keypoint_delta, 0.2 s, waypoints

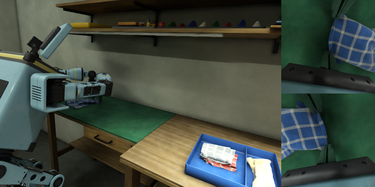R -322 488 1466, -8 99 11, 76 -1 65, 2. L -399 489 1552, 9 99 -11, -77 -1 -64, 2. Base. Camera 513, 1 27 96, 100 -5 0

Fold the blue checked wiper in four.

R500500500504499502497499497 L500500500503499503496499498 B500500500
